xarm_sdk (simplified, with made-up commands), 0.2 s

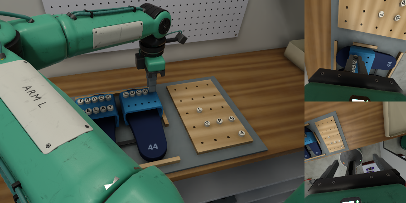R 488 -186 399, 0 0 -100, 0 -100 0, 110. L 620 210 105, -1 0 -100, -100 -10 1, 15. Camera 75 304 565, 71 -13 -69, -15 -99 3
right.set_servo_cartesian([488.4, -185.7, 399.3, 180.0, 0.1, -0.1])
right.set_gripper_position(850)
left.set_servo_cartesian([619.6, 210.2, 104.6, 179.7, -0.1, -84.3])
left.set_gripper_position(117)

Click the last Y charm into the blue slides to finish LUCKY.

right.set_servo_cartesian([488.5, -185.7, 399.2, 180.0, 0.1, -0.1])
left.set_servo_cartesian([619.3, 209.7, 95.1, 179.7, -0.1, -84.3])
left.set_gripper_position(2)
